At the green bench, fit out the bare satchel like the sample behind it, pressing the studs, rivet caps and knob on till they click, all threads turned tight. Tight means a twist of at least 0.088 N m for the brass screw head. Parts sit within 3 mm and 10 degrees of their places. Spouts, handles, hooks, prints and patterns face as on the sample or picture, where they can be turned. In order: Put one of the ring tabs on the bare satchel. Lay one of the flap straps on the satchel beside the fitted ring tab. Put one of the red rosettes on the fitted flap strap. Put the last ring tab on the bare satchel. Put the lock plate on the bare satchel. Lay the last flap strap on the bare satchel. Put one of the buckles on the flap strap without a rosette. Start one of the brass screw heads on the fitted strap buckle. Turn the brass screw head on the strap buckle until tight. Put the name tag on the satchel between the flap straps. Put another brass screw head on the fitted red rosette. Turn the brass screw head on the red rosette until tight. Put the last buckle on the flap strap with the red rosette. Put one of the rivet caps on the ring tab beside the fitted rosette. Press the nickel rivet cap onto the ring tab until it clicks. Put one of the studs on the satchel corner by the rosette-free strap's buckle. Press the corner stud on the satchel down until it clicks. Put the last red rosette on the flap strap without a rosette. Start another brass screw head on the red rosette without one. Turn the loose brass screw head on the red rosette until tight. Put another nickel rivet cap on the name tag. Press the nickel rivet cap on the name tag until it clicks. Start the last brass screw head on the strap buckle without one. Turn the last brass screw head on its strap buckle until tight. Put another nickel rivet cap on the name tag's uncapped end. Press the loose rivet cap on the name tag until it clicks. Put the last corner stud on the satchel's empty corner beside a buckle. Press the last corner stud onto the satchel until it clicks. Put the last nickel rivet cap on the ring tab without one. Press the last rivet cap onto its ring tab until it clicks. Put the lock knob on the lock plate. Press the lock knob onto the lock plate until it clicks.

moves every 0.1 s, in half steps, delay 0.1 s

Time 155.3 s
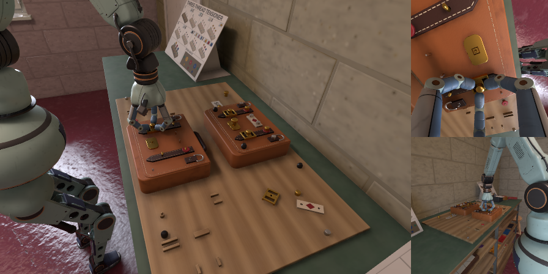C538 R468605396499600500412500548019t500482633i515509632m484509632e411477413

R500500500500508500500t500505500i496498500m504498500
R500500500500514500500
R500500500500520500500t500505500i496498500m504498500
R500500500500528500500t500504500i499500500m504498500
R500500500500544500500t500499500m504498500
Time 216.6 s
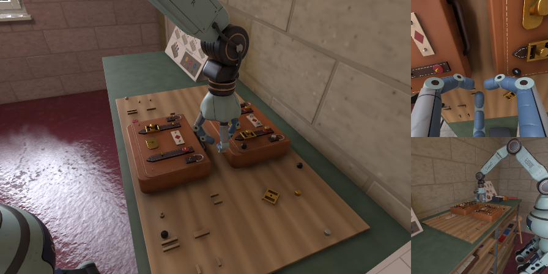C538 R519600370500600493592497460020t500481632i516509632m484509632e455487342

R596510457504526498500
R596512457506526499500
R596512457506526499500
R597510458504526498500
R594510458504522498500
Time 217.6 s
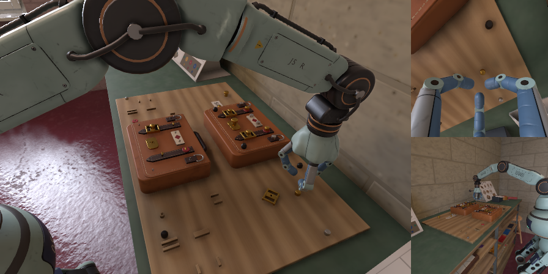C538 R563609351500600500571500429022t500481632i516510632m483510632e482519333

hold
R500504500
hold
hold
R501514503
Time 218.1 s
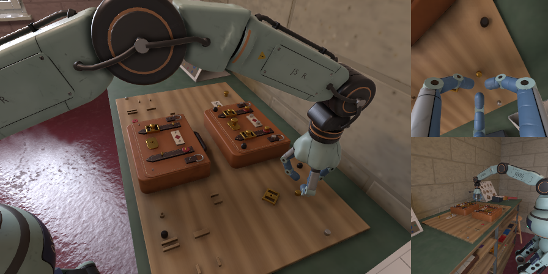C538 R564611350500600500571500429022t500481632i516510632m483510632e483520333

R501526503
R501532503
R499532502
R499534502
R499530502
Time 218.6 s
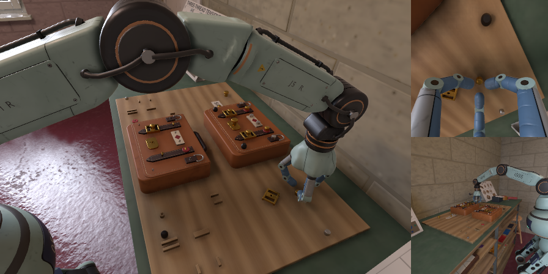C538 R564619351500600500571500429022t500481632i516510632m483510632e484524333

R500522500
R500516500
hold
hold
Rt500505500i496498500m504498500
R500502500
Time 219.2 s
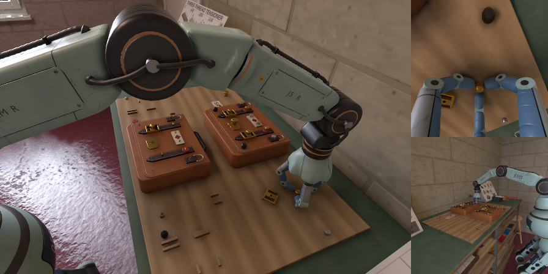C538 R564622351500600500571500429022t500481632i516510632m483510632e485526333

R500504500i496498500
Rt500504500i496497500m504498500
Rm504498501
R500506500t500499500i501500500m504498500
R500506500t500500499i498498498m502499498
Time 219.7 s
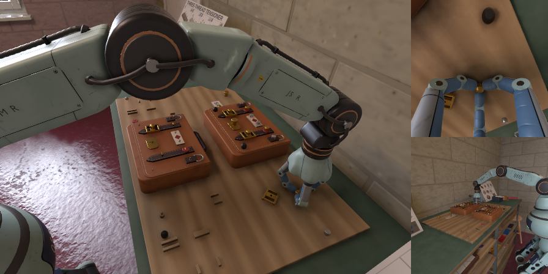C538 R564622351500600500571499429011t500487633i512507633m487507633e485526333

Rt500504497i493496495m506497495
Rt500507496i489495493m509495494
Rt500507496m509495494
hold
Ri492495495m508495495
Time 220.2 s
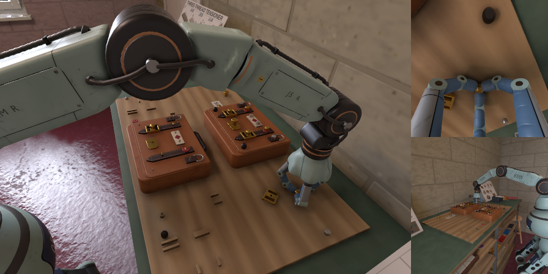C538 R564622351500600500571500429009t500487631i510506631m489507631e485526333

hold
hold
R500492500
R500484500500498500500
R494470501500486500500
R488460504500472500500
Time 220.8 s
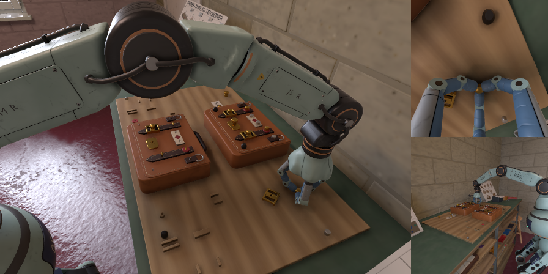C538 R564620351500600500572500431009t500487631i510506631m489506631e484523333

R477460508500454500500
R466468511500438500500
R459476513499428502500
R454482514499420502500
R453488516500416500500
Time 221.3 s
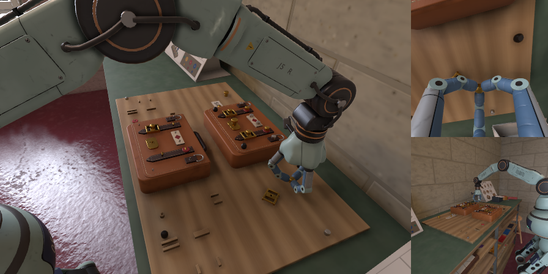C538 R557612353501600500595499469009t500487631i510506631m489506631e479513334

R453488516500416500500
R453490516499416502500
R454490514499416502500
R454490517500416500500i493494494
R453490516500416500500
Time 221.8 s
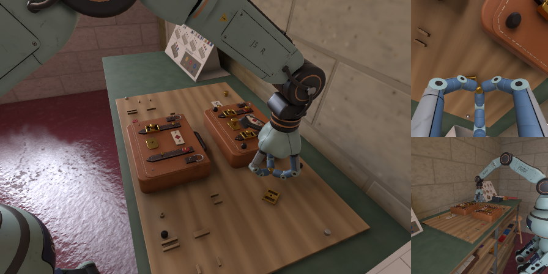C538 R543608358501600500585500553008t500487631i509507631m489506631e469499337

R454490514499416502500
R453490516499416502500
R453492516500416500500
R453490516500416500500
R454490517499416502500i494493495m507494495
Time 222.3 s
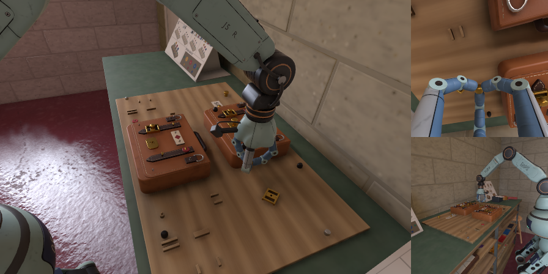C538 R531606362501600500531500595008t500487631i509506631m489506631e463493338

R455490515499416502500
R454492514500416500500
R453490516500416500500
R453490516500416500500
R454490514499416502500
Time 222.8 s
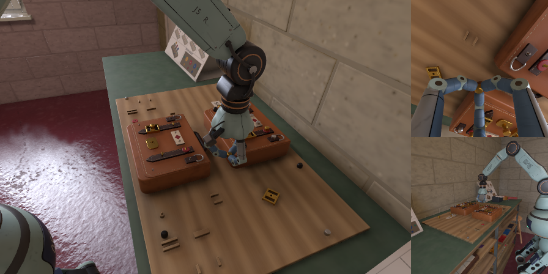C538 R519603366500600500454500589008t500487632i510505631m489506631e455486339

R454490514499416502500
R453490516500416500500
R454490517500416500500
R454490517500416500500
R454492514500424500500
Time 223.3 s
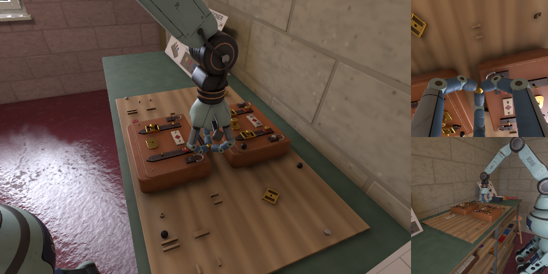C538 R506601370500600500405500530008t500487632i510505631m489506631e447480339

R453494516500432500500
R454502514499446502500
R458508515499462502500
R474514509500480500500
R489518505
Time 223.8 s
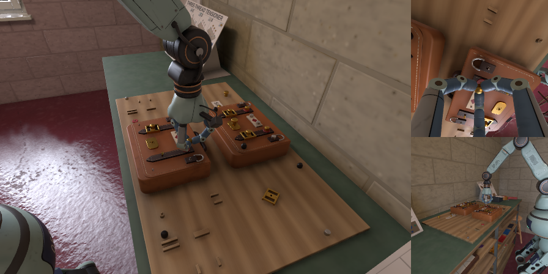C538 R494600374500600499403500474008t500487632i510505631m489506631e440476340

R497514501
R500506500502500501500
hold
hold
hold
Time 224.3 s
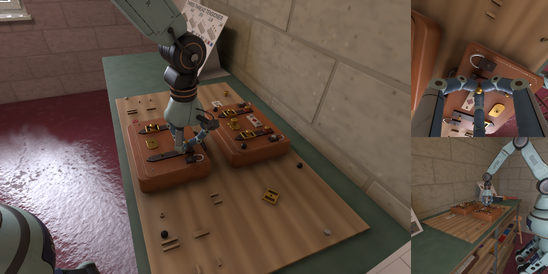C538 R492603375500600500404500471008t500487632i510505631m489506631e441477341

R501504498
R501508498
R501508498t500507495m506495495
R500506500
R500504500
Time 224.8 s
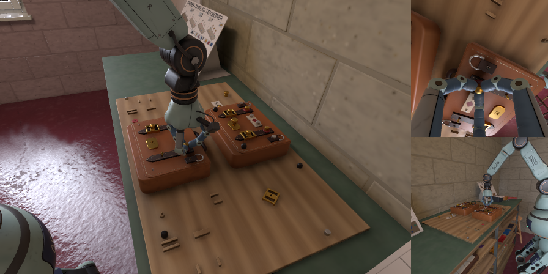C538 R492604374500600500404500471008t500487631i510505631m489506631e442478341

R500506500
R500506500
R500506500
R500506500
R500500500
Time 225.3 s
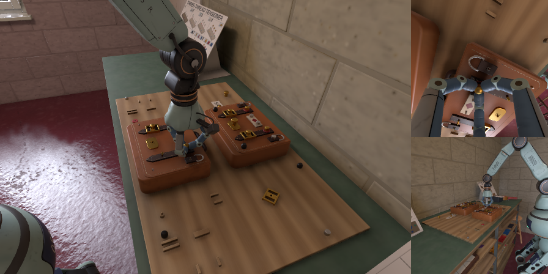C538 R492605374500600500404500471008t500487631i510505631m490505630e442478341

Ri494494495m505496497
hold
hold
hold
hold
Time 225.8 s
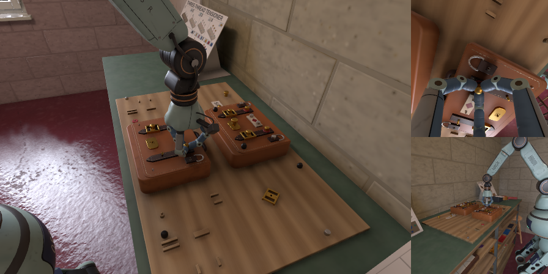C538 R492605374500600500404500471008t500487631i510505631m489505630e442478341

hold
R501500503
hold
hold
hold
R500500500500546500500
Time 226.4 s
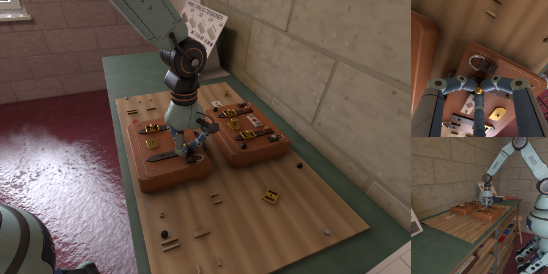C538 R492605375500600500404500471008t500487631i510505631m489505630e442478341

R500502500500592500500
R500502500502610501500t500508495m505495498
R500500500501610503500
R502500501499610502500
R502502501499612502500
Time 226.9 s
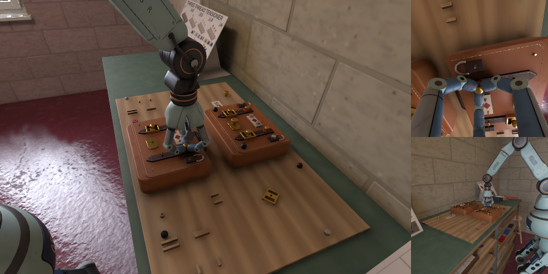C538 R492605374500600501410499544009t500487631i510505631m489505632e442478341

R500502500500610500500m506495495
R501500498500612500500
R500500500500612500500
R500500500499610502500
R500500500501610503500
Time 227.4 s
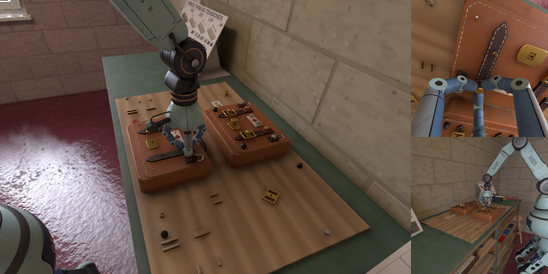C538 R492605375500600500492500600008t500488631i511505631m489504631e442478341

R500500500502612501500
R500500500500610500500
R500500500499610502500m507497495
R500500500499612502500
R500500500500612500500
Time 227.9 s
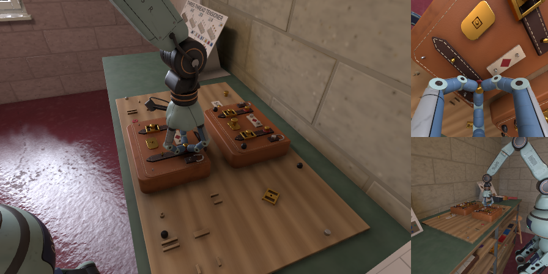C538 R492605375499600500587500550008t500488631i511505631m489505631e443478341

R500500500500612500500
R500500500500610500500
R500500500500612500500
R500500500500612500500
R500500500500610500500
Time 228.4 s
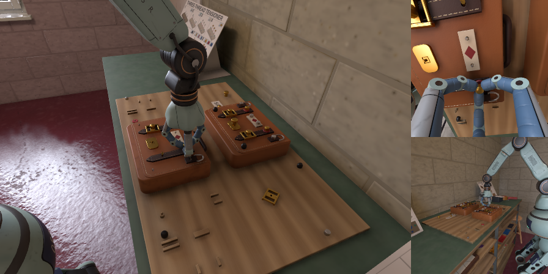C538 R492605375500600500587500450008t500488631i511505631m489505631e442478341

R500500500500610500500
R500500500502610501500
R500500500502610501500i492494494m507498496
R500500500499612502500
R500500500499612502500
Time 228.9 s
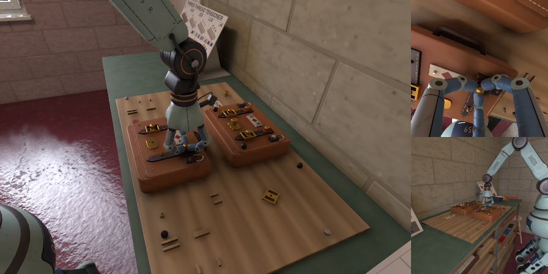C538 R492605374500600501502501400008t500488631i512505631m489505631e442478341

R502500501500612500500
R500500500500604500500
R501500498500564500500
hold
R500500500500504500500
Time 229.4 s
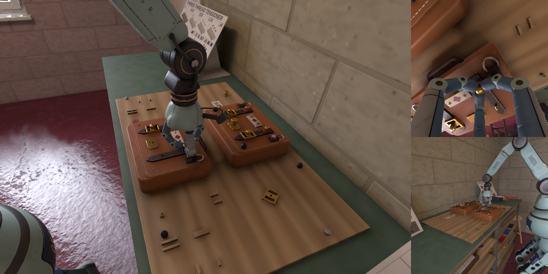C538 R492605375500600501429500430008t500488630i512505632m490506631e442478341

Rt500506497i490495494m506496496
hold
Rt500504498i492496495m505497497
R500500500500494500500t500502499i497498498m502499499
R501500498500484500500t500499500i501500500m500501500
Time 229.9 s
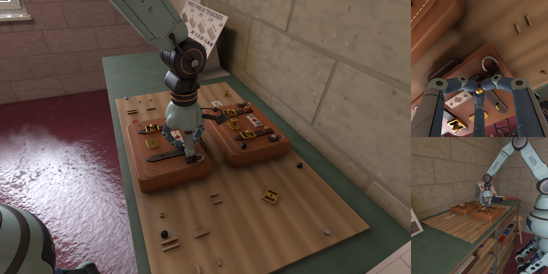C538 R492605375500600501429500430008t500488631i512505632m489506631e442478341

R500500500500468500500t500497500i503501500m498502500
R500500500500450500500t500497499m498502499
R500500500500426500500
R501500498500404500500t500499500i501501500m499501500
R500500500500394500500
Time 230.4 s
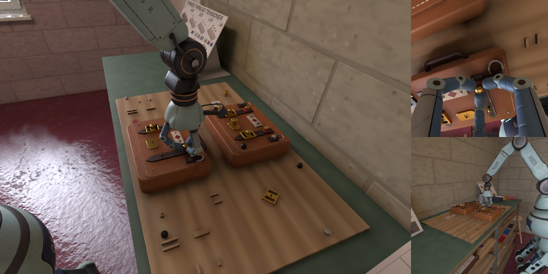C538 R492605375500600500460500408015t500485631i515506632m487508631e442478341

R500500500501392498500t500498501i501502500m499501501
R500500500501392498500t500498501m498501501
R500500500500392500500t500498501i500502500
R500500500500392500500t500499501
R500500500501392498500
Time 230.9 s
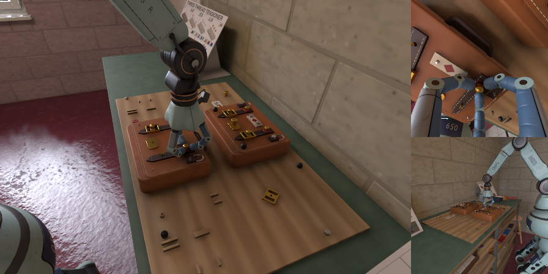C538 R492605375500600500555501417019t500483632i516508632m485509632e442478341

R500500500501394498500
R500500500498392499500
R500500500498392499500
R500500500500394500500
R500500500500394500500
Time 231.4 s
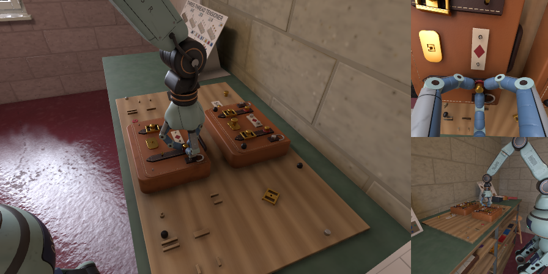C538 R492605375500600500599500512019t500482632i515509632m485509632e442478341

R500500500500392500500
R500500500500392500500
R500500500500392500500
R500500500500394500500
R500500500500392500500
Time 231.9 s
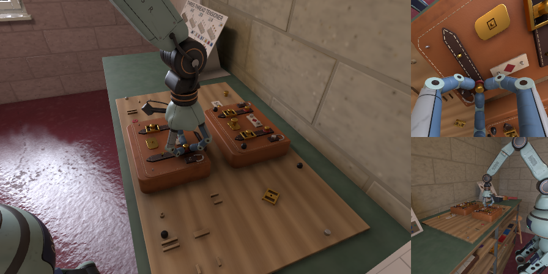C538 R492605374500600500544500590019t500482632i515509632m485509632e442478341

R500500500501392498500
R500500500501394498500
R500500500500392500500
R500500500500392500500
R500500500501392498500
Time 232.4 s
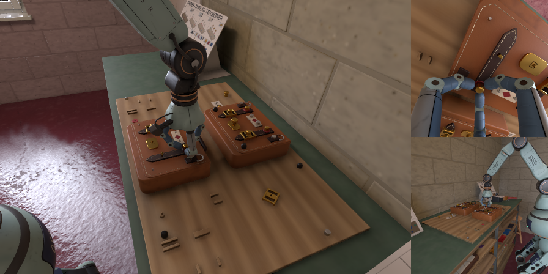C538 R492605375499600500456499590019t500482632i515509632m485509632e442478341

R500500500499392497500
R500500500498392499500
R500500500500392500500
R500500500500392500500
R500500500501400498500
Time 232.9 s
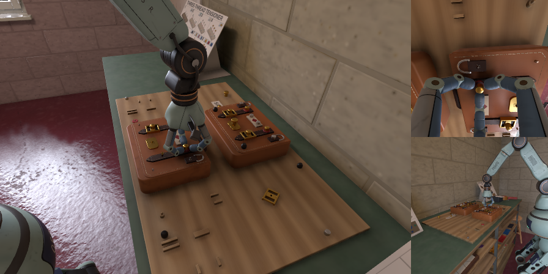C538 R492605375500600500401499512019t500482632i515509632m485509632e442478341

R500500500501438498500
R500500500500476500500
hold
hold
R500500500500508500500t500505500i496498500m504498500
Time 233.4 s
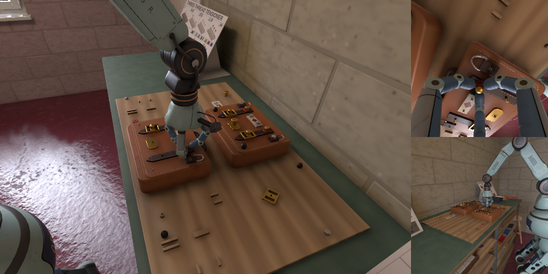C538 R492605375500600500407500464019t500482632i515509632m485509632e442478341

R500500500500516500500
R500500500500520500500t500505500i496498500m504498500
R500500500500526500500t500504500i496498500m504497500
R500500500500544500500t500500499i498499499m501499499
R500500500500562500500t500503497i495497496m505496496
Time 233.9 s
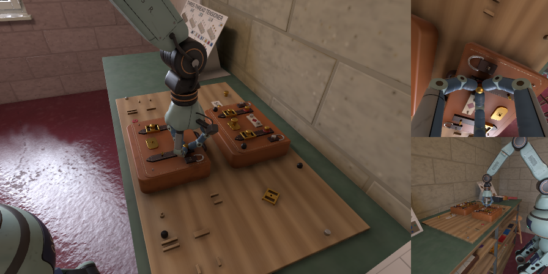C538 R492605375500600500402500482011t500487633i512507633m488507633e442478341

R500500500500580500500t500506495i491495493m509494493
R500500500500596500500t500507495i490494492m510494492
R500498500499604502500m509495493
R500498500501606503500
R500498500500604500500t500506496
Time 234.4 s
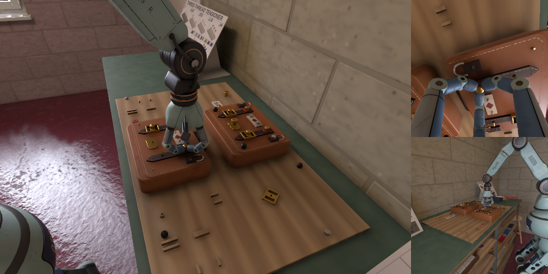C538 R492605375500600500415500552008t500488631i511506632m489506631e442478342

R500498500500604500500m508496494
R500498500500606500500i490495493
R500498500500606500500
R500498500500604500500
R500498500502604501500
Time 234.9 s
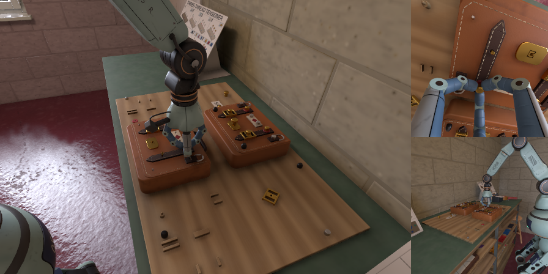C538 R492605375500600500506500600008t500488631i511506632m490506631e442478342

R500498500501606503500
R500498500499604502500
R500498500500604500500
R500498500500604500500
R500498500500604500500
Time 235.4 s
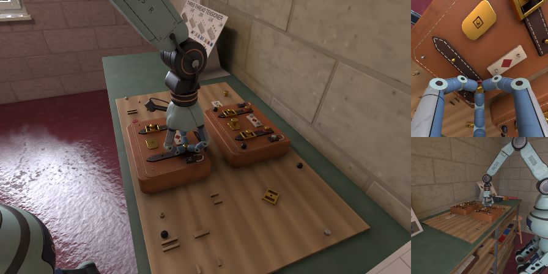C538 R492605374500600500581500559008t500488631i511506632m489506631e442478341

R500498500500604500500
R500498500500606500500
R502498501502604501500
R502498501502606501500
R500496500500606500500
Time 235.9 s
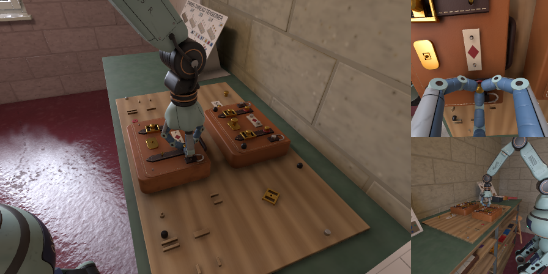C538 R492606374500600501591500458008t500488632i511506632m489506631e442478341

R500498500499604502500
R502498501499604502500
R502496501500606500500
R500498500500606500500
R500498500500606500500
